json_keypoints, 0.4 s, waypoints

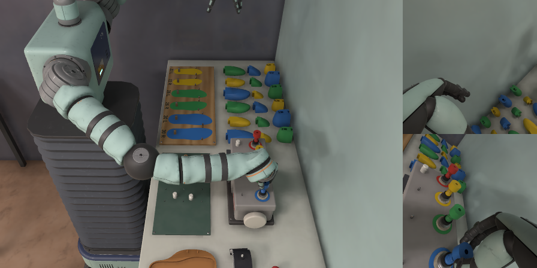R 596 -329 1021, 0 0 -100, 64 77 0, 19, tips 12 22 105, 20 53 106, 5 54 105. L 471 143 1348, 0 0 -100, -100 0 0, 81, tips 13 10 103, 18 -89 104, 3 -90 105. Base. Camera 411 -997 1873, -1 72 -70, 100 1 0
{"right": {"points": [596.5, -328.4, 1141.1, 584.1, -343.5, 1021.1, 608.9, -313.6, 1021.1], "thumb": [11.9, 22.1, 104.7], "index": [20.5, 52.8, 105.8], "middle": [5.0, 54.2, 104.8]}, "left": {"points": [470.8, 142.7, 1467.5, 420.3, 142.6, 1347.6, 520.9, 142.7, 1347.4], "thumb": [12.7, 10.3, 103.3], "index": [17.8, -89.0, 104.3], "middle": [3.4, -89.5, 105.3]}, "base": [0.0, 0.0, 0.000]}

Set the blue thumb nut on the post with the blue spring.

{"right": {"points": [597.2, -328.0, 1140.2, 581.4, -341.0, 1020.3, 612.3, -315.2, 1020.2], "thumb": [11.6, 20.8, 104.7], "index": [20.7, 54.2, 105.8], "middle": [5.0, 55.3, 104.6]}, "left": {"points": [471.2, 142.8, 1467.3, 420.6, 142.7, 1347.5, 521.2, 142.8, 1347.2]}, "base": [0.1, 0.1, 0.000]}
